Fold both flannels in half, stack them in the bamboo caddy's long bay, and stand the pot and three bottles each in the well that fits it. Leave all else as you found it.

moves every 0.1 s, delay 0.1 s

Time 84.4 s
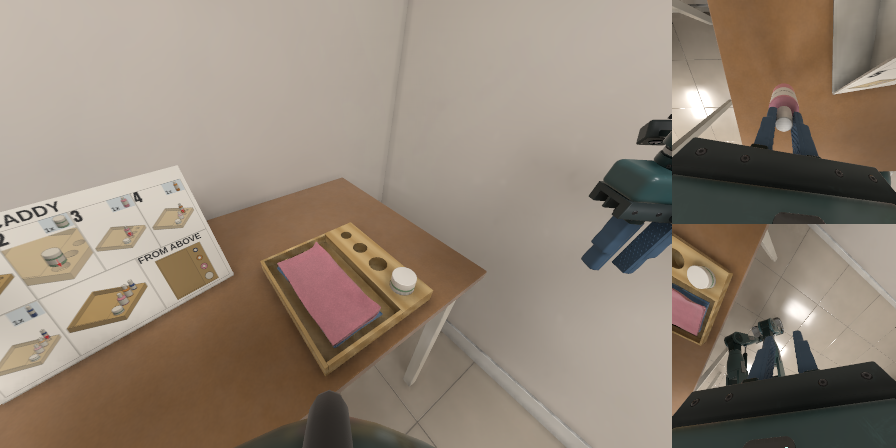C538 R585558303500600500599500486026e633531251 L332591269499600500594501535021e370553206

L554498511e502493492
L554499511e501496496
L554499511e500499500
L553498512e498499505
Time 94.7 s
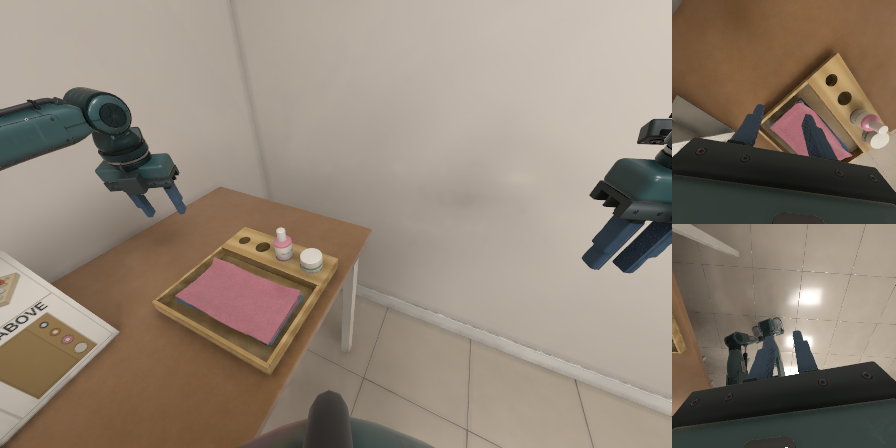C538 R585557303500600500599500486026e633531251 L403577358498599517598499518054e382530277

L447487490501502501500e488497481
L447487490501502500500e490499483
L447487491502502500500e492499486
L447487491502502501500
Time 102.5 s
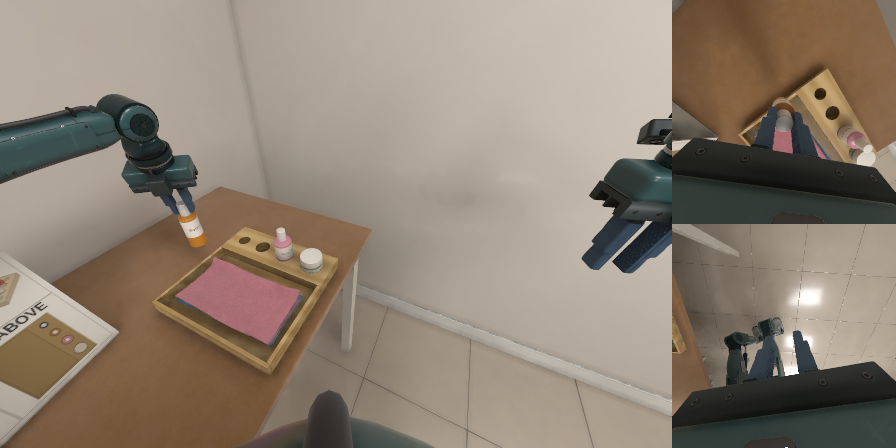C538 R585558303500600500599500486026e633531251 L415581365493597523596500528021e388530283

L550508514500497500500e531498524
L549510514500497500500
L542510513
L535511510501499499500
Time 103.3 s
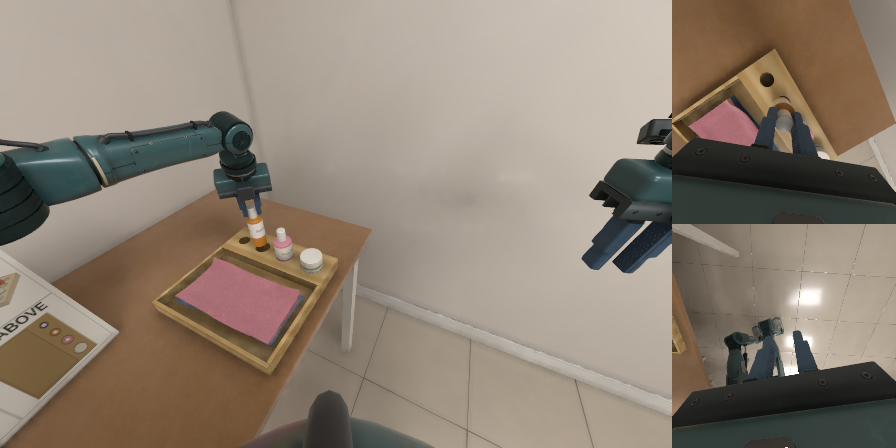C538 R585557303500600500599500486026e633531251 L447590374492597523594500535021e409532299

hold
hold
L499503501
L499506501
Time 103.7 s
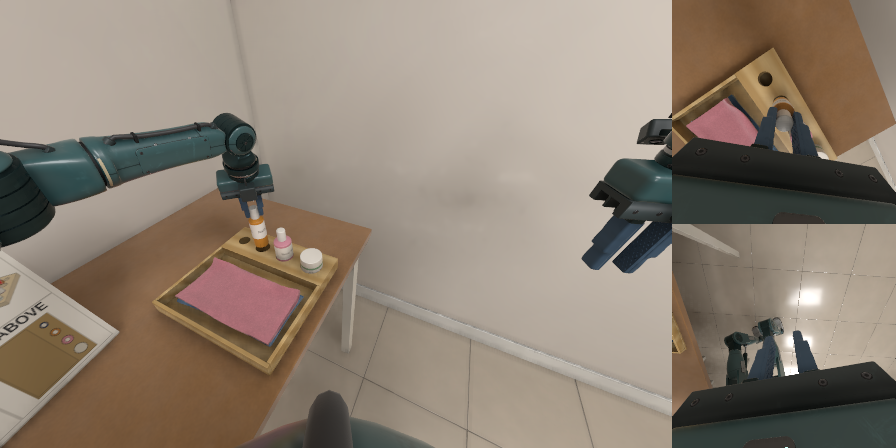C538 R585558303500600500599500486026e633531251 L448590374492597523594500535021e410533300

L499511501
L500514500
L500517500
L500517500
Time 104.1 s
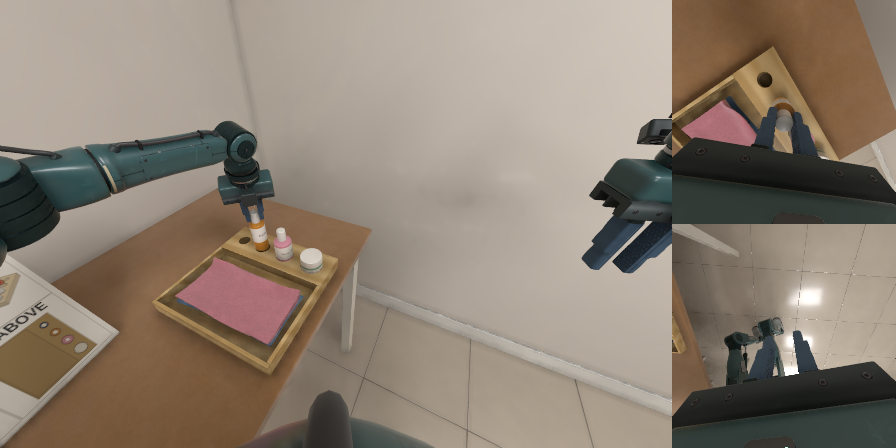C538 R585558303500600500599500486026e633531251 L447594374492597523594500535021e410535300

L500515500e501505501
L500511500e501500500
L500505500
hold
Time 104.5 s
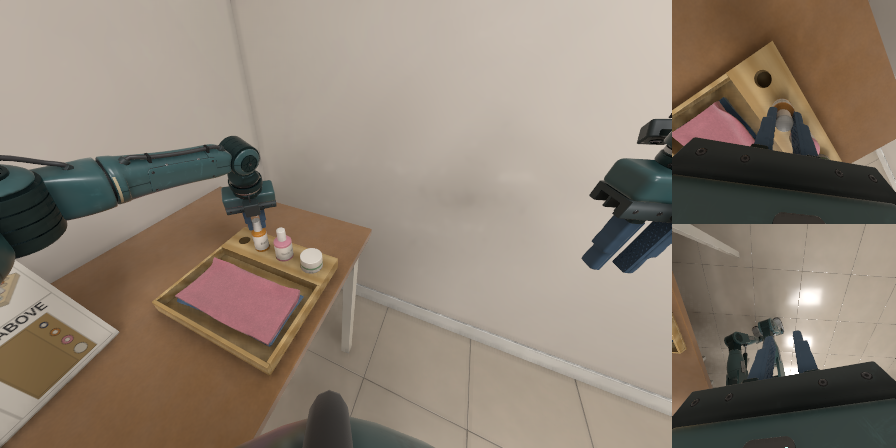C538 R585557303500600500599500486026e633531251 L447600375492597523594500535021e410537300

hold
L500502500500500500523
hold
hold
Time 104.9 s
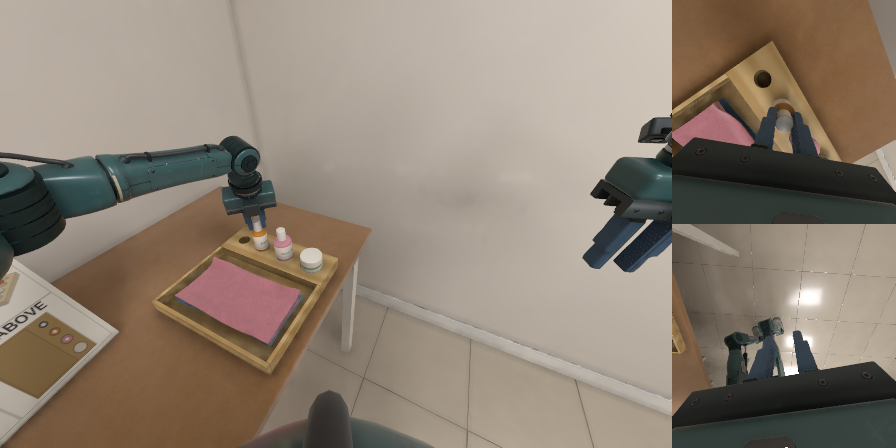C538 R585557303500600500599500486026e633531251 L447600375491597523594500535025e410536300

hold
hold
hold
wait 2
L499492500
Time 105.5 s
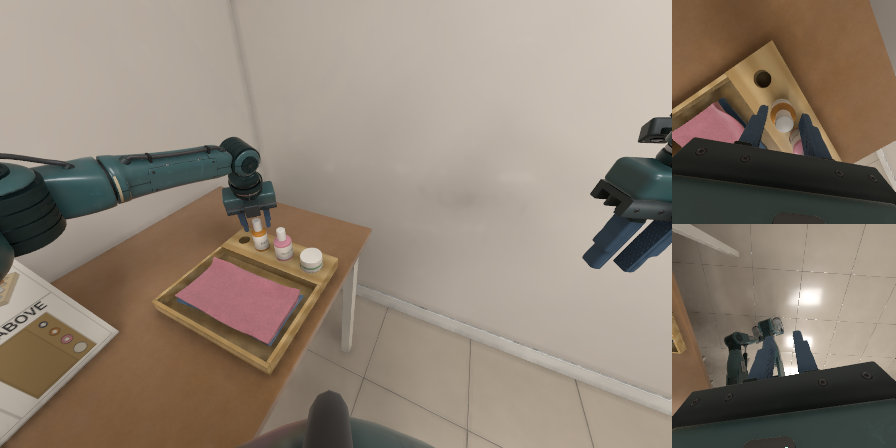C538 R585557303500600500599500486026e633531251 L447601375491597523594500535044e410537300

L499483499
L495477495500499500500
L489476489499498499503
L480481480499496499500
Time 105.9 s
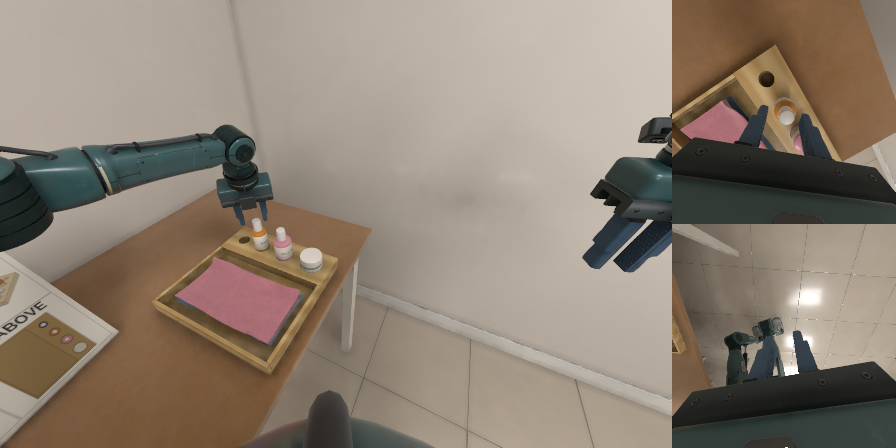C538 R585557303500600500599500486026e633531251 L446594373491597523594500535044e409534299

L472487472499494499504
L465494466498493499500
L461498463498493499500
L459500461498492499500e462499466
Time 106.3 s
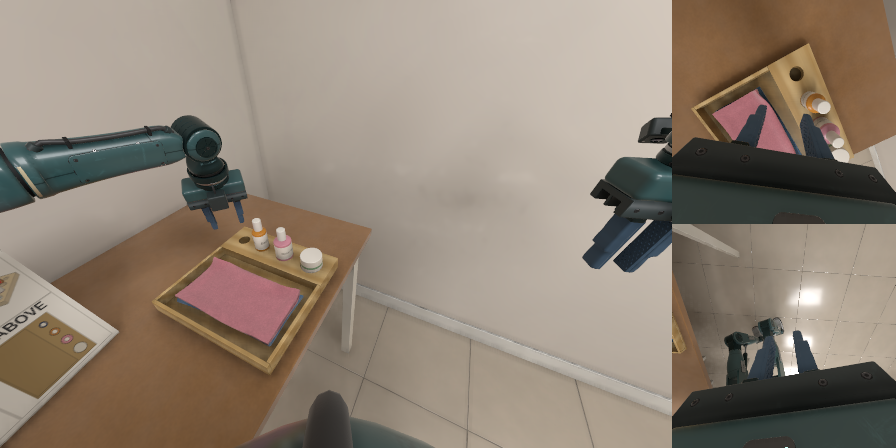C538 R585557303500600500599500486026e633531251 L434589361491598520590499543048e396531291

L459501460498492499503e465500464
L460501460497492499500e468502462
L459502459497492499500e470505459
L460501460498492499500e473506457
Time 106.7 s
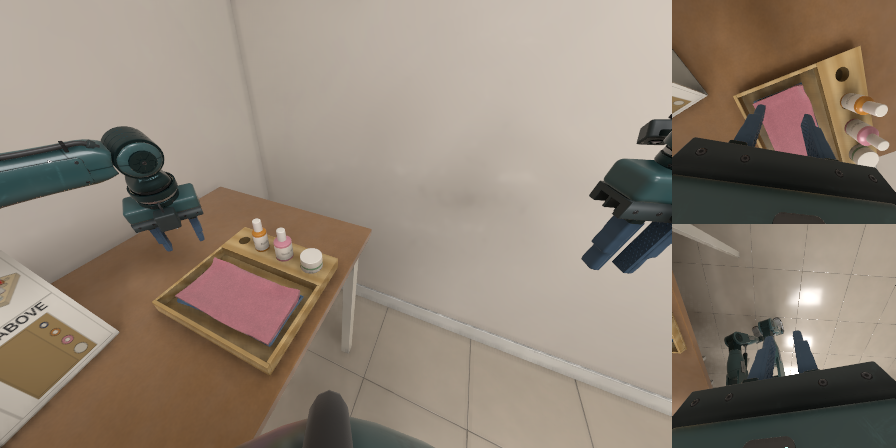C538 R585558303500600500599500486026e633531251 L416589344490598517585499553051e380532275

L460500460498492499503
L460500461497492499500
L461500461497493499500
L462498461498493499500
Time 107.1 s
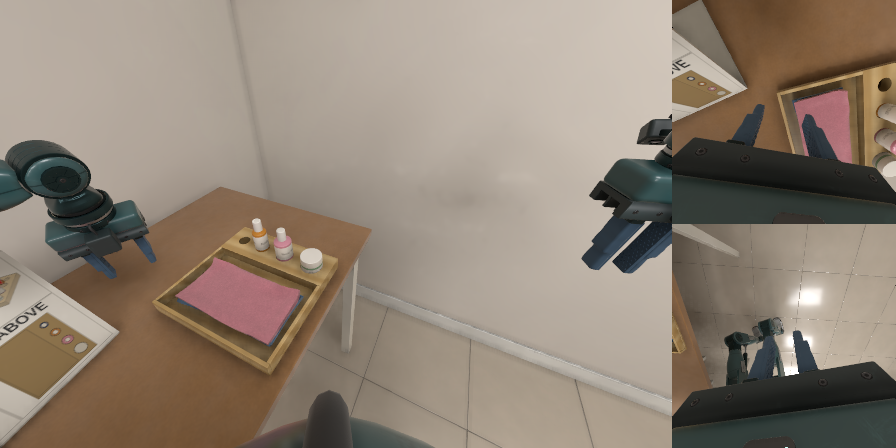C538 R585558303500600500599500486026e633531251 L399589326490599513578499563054e370535255

L463494460499493500500
L465490458499493500500
L468486458499494500500
L469483457499495500500
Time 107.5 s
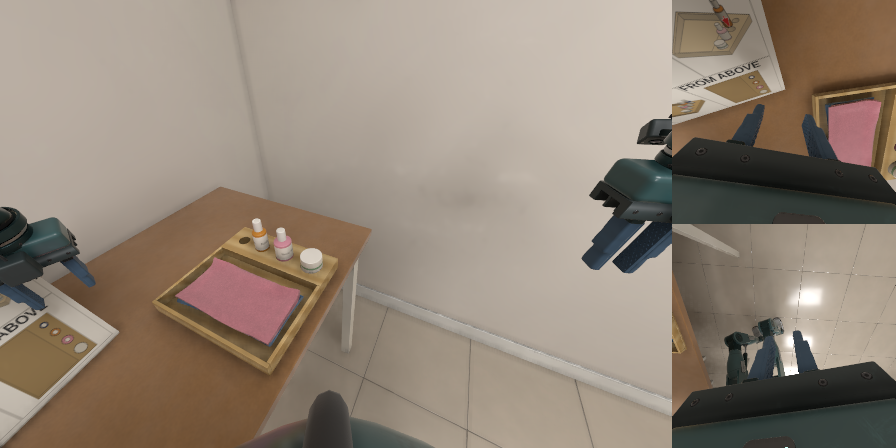C538 R585558303500600500599500486026e633531251 L384586309490599511571499570054e366541235

L470481457499495500500
L470480457500495501500e506519463
L470480457500495501500e507519464
L470481457500495500500e509511465
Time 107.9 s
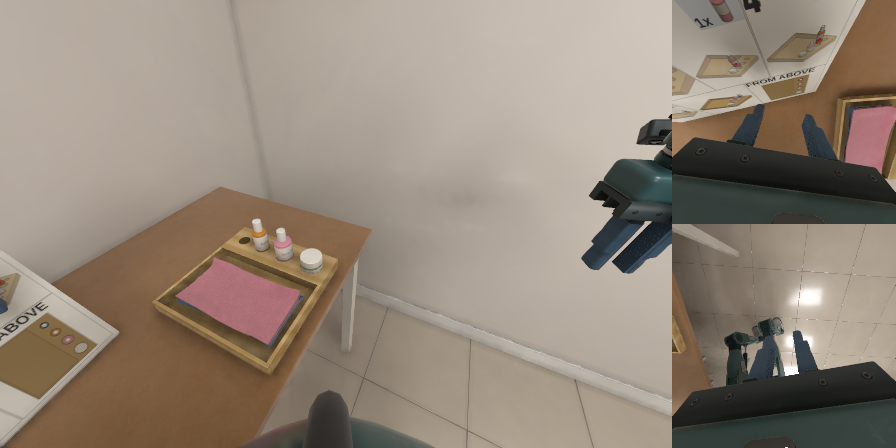C538 R585558303500600500599500486026e633531251 L372578290489599511566499575054e367548216

L470482456499495500500e510500466
L470480457499495501500e511491466
L470481457499495501500e513486464
L470480457500495500500e515481465
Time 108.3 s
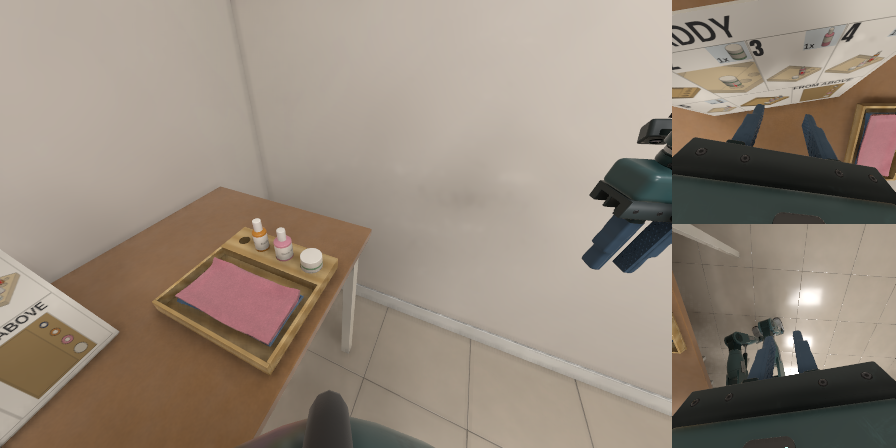C538 R585557303500600500599500486026e633531251 L359570272488599509560500580054e372549201

L470480456500494500500e516479466
L470480457500494501500e519475469
L470480457500495501500e520470472
L471480457500495501500e521467476
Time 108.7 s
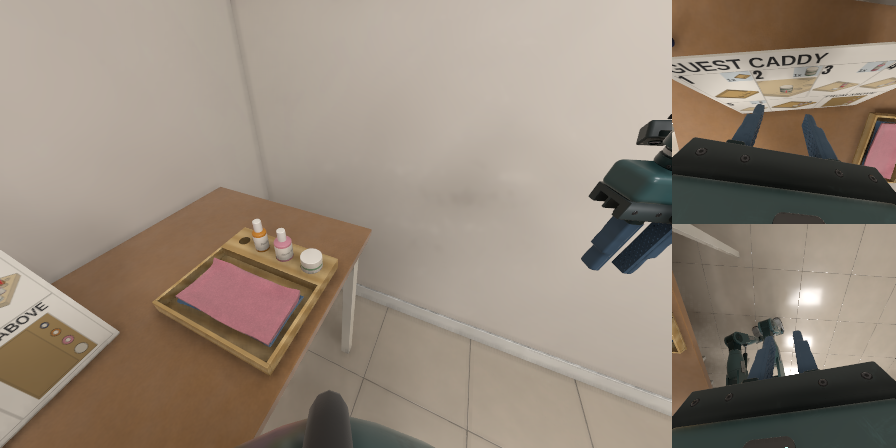C538 R585558303500600500599500486026e633532251 L347562253487599509553500585054e379541187

L471480457500495501500e517476483
L470480458500495501500
L470481458500495501500
L471481457500495500500
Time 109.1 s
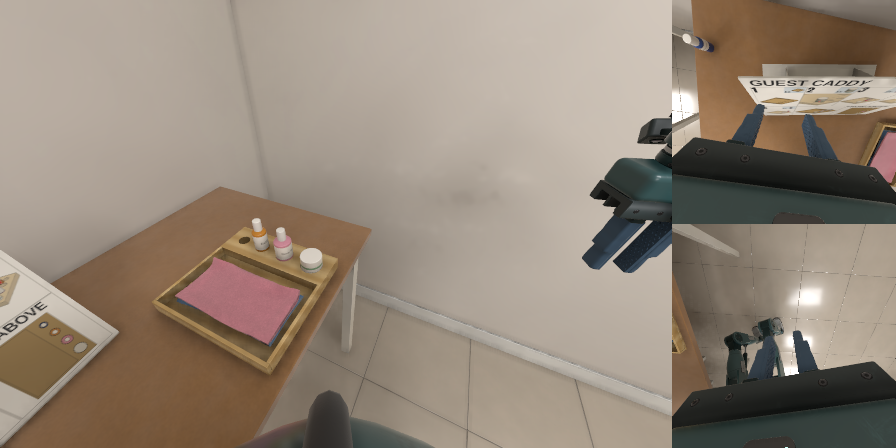C538 R585557303500600500599500486026e633531251 L334552235485599508547500588054e386530179

L471482457500495501500
L470487459500495501500
L470494462500495502500
L471508467501494504500
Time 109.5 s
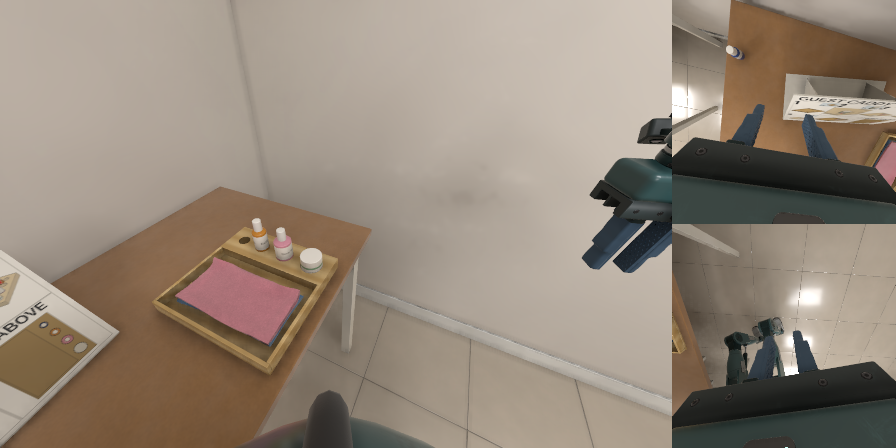C538 R585557303500600500599500486026e633531251 L322546217484598508541499591054e388527178

L471521472501494505500
L471533477501494506500
L470542480501494507500
L471545482502494507500e498528497
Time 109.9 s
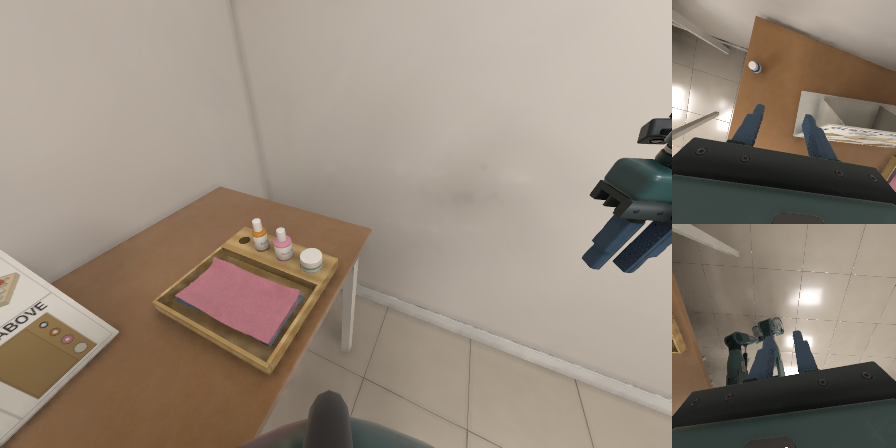C538 R585557303500600500599500486026e633531251 L309556205476597508533500595054e388530177

L471545482502494507500e498528499
L471545483502494507500
L471544482502494508500
L472541483502495507500
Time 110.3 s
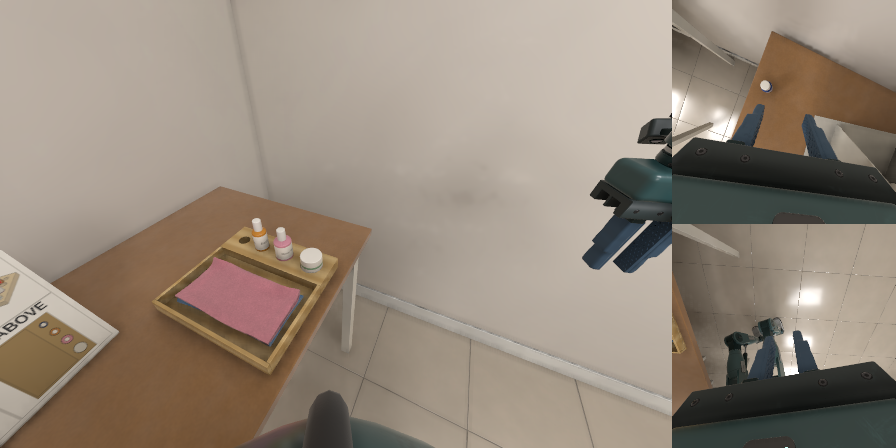C538 R585557303500600500599500486026e633531251 L297574196466594508524500597054e387541177

L475539485501495506500
L480531488501496505500
L486522492501497504500
L492511496
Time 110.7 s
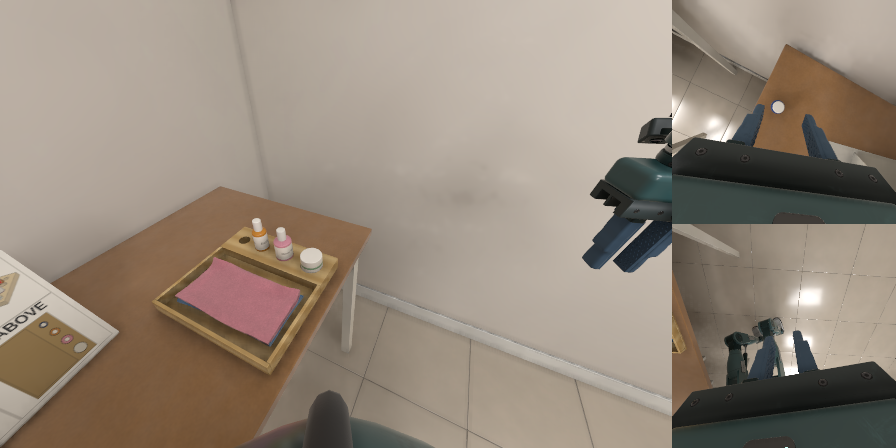C538 R585557303500600500599500486026e633531251 L288589190459591508518500598054e385549179

hold
L500500501500500501500
hold
hold
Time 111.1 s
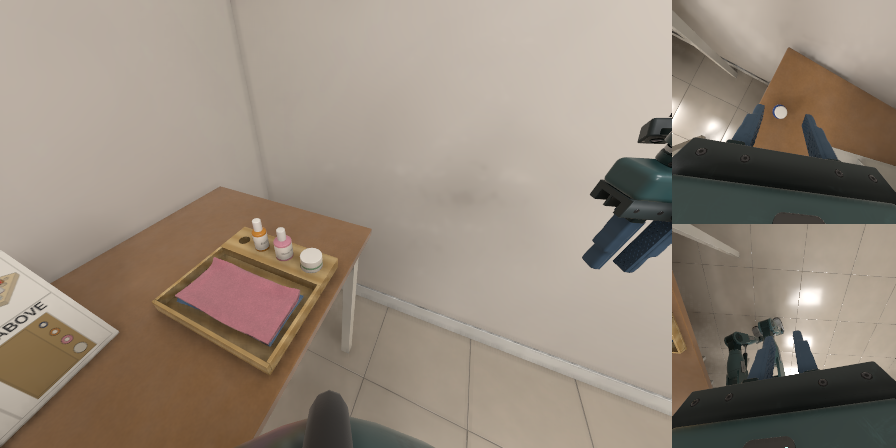C538 R585557303500600500599500486026e633531251 L286591189457590507517500599054e384551180

L498509500500500500497
L497518500500500500495
L496526500
L496529500
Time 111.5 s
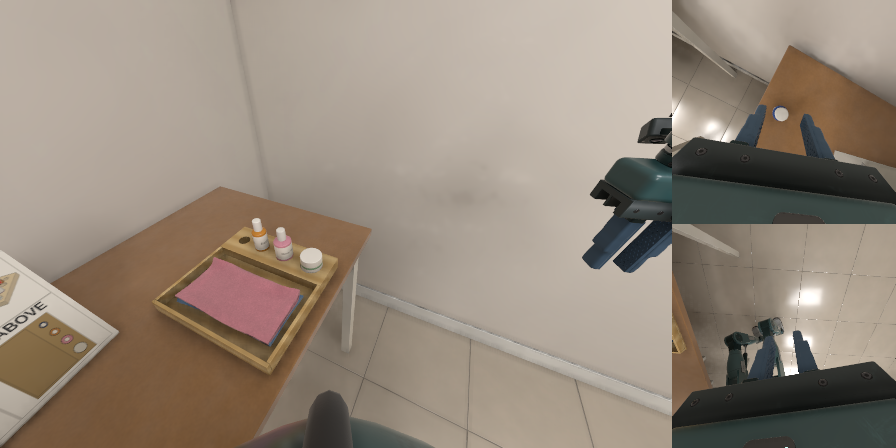C538 R585557303500600500599500486026e633531251 L285596189457590507517500599049e384552181

L497527500
L497522500
L498512500
L500504500
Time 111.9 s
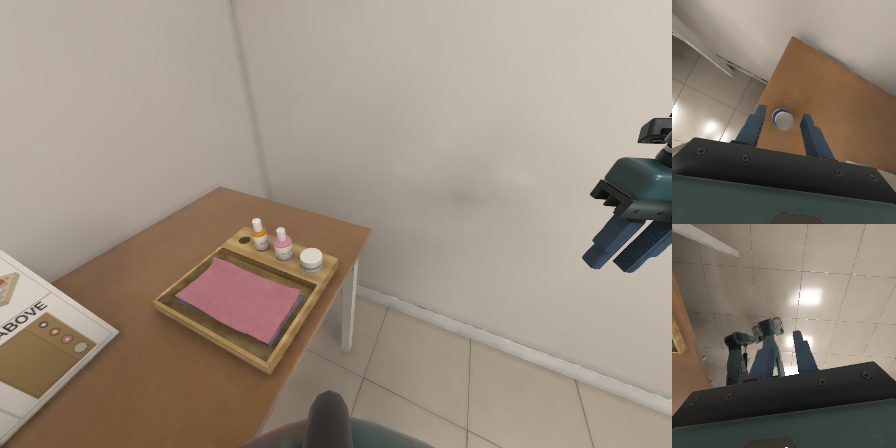C538 R585557303500600500599500486026e633531251 L284607189457590507517500599049e383557183

hold
L500500500500500500460
L500500500500500500460
L500500500500500500460
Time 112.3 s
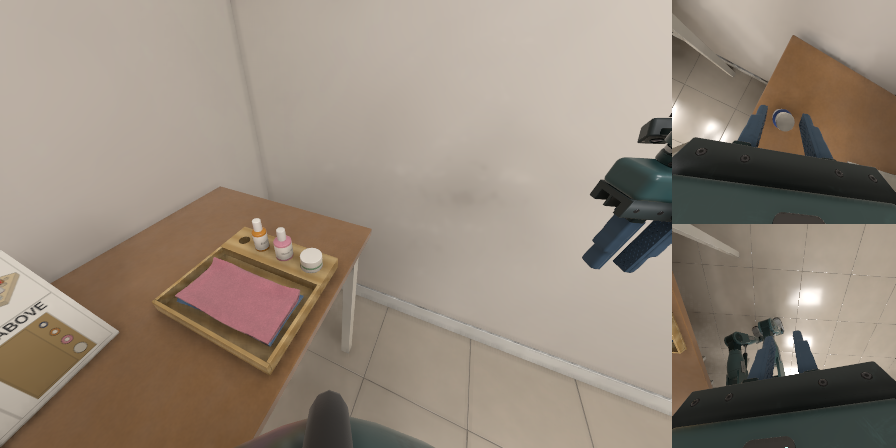C538 R585557303500600500599500486026e633531251 L284607189457590507517500599041e383558184

L500500500500500500463
hold
hold
hold
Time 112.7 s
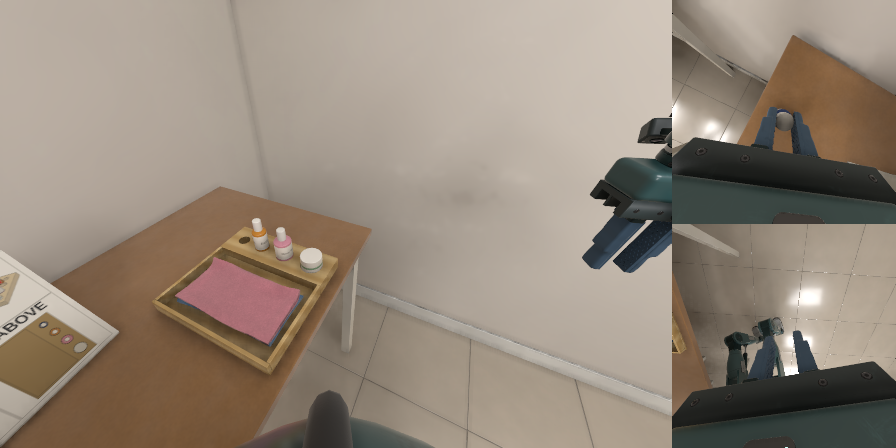C538 R585557303500600500599500486026e633531251 L284607189457590507517500599021e383558184

hold
L500493500
L501484501
L504472502
L507464504500501500500
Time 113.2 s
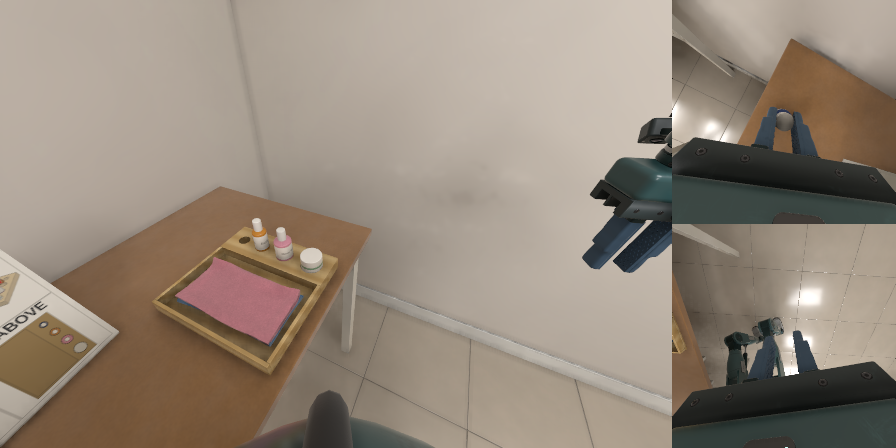C538 R585557303500600500599500486026e633531251 L284602189457590507517500599021e383556183

L512458508500502500500
L517455511500503500500
L521453513500504500500
L523452515500505500500
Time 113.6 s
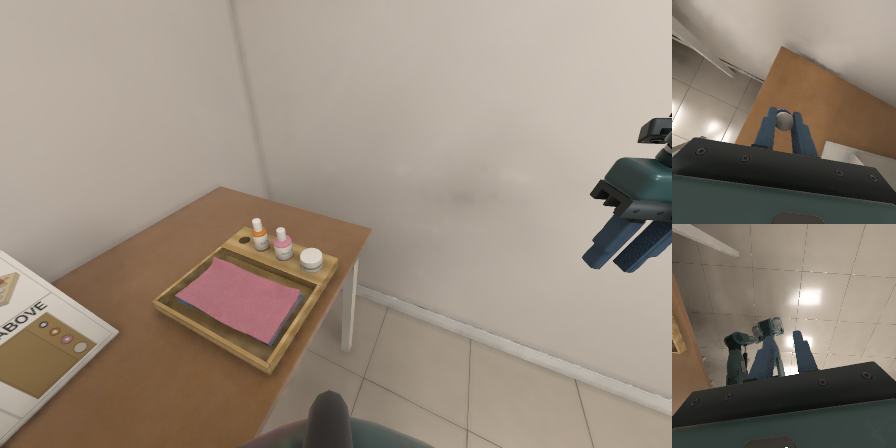C538 R585557303500600500599500486026e633531251 L290584193457590509520500598021e386550178

L523452516501505500500
L523452516501504500500
L524452516500504499500
L524452515500505499500
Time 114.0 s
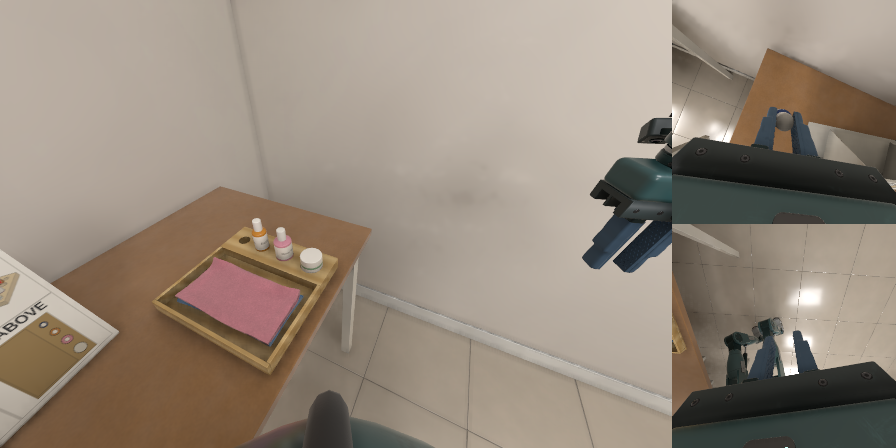C538 R585557303500600500599500486026e633531251 L300564200457590512526500596021e391543173

L523451516500505500500
L523451516500504500500
L524452516500504500500
L524454516501505500500
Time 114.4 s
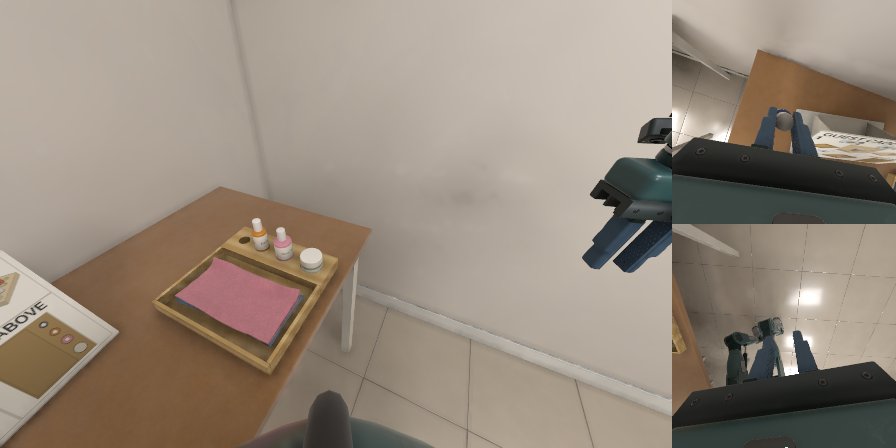C538 R585557303500600500599500486026e633531251 L310543207458590514533501595021e392534173

L524461519501505500500
L524470524500505500500
L525485531500505500500
L526499537500505500500
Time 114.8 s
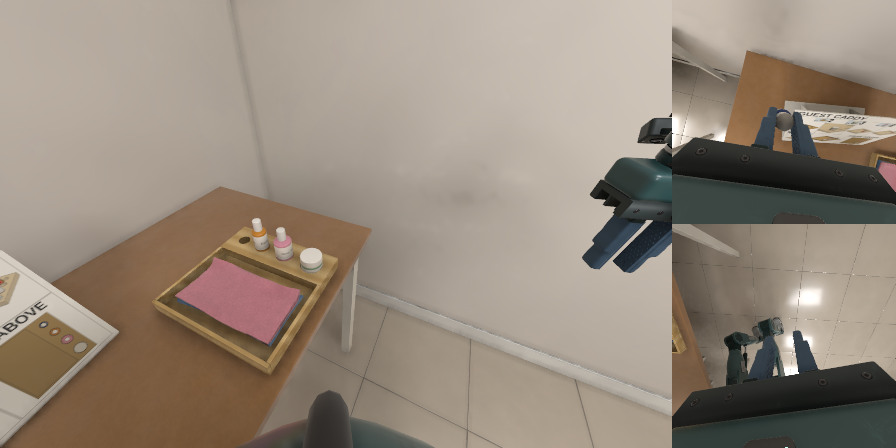C538 R585557303500600500599500486026e633531251 L321528216459590517539501592021e392526174

L527510541500505499500
L527515544500505499500e496505502
L528518546501506500500
L528518546501506500500
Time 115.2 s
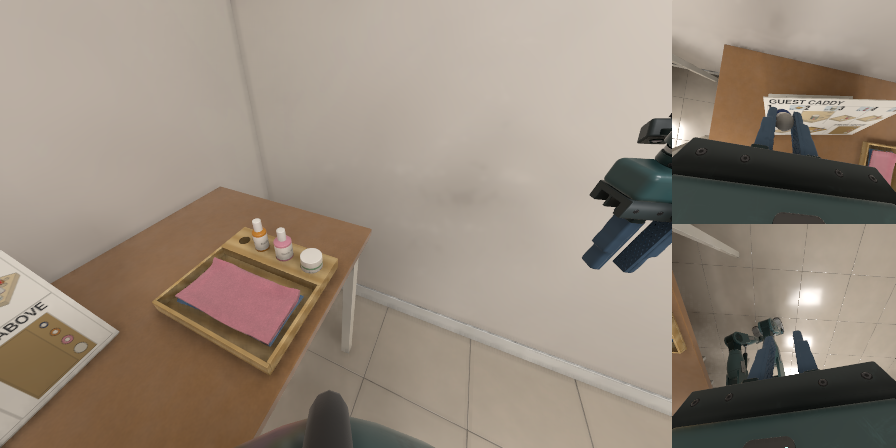C538 R585557303500600500599500486026e633531251 L332533234461590519546501589021e391527175

L528518545500506499500
L528518546500506499500
L528518546500505500500
L528518545501505500500
